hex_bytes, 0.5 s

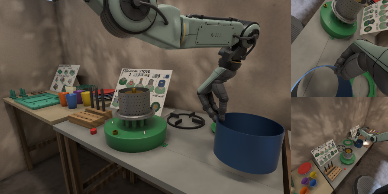R 237 209 518, 21 94 -26, -61 33 72, 0, tips 19 46 148, 27 62 150, 6 63 150, -16 59 146. Base. Camera 357, -1 25 97, 100 3 0

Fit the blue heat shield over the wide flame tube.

7EB6D429C8088AF9F3FFF800800800800800800800800800800800800800800800
